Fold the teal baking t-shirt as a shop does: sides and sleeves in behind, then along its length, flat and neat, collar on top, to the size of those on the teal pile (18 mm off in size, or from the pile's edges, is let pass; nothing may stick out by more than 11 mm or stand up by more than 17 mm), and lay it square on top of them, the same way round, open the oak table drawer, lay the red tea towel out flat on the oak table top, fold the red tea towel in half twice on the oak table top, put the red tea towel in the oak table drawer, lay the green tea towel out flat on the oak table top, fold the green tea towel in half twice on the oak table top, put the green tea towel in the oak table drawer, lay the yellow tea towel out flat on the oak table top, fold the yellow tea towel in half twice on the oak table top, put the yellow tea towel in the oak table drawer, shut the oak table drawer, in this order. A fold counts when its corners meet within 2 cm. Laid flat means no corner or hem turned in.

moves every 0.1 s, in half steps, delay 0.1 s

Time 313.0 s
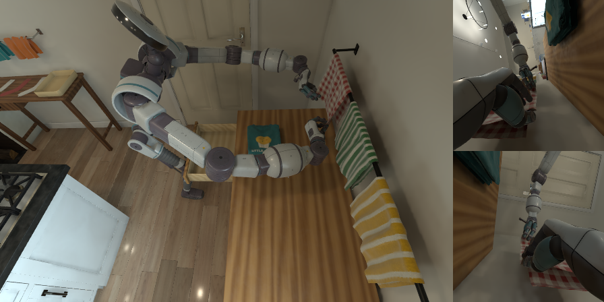C554 R601727443577533555452474584000t520548654i531562655m506561655e469688369 L605730503566533432563526574024t521464654i530420655m506420655e486706597

L502496504t500497500i500503500m500503500
L504496505m500504501
L502498504t500496500i500505500m500505500
L504500505t500496500i500505500m500506500
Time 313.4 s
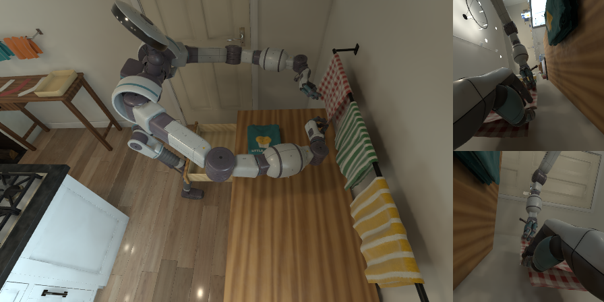C554 R601727443577533555452474584000t520548654i531562655m506561655e469688369 L606729503566533432563526574016t522460653i530424655m506424655e486705597

L504500505t500496500i500505500m500506500
Lt500496500i500505500m500506500
Lt500496500i500505500m500506500
Lt500496500i500505500m500506500
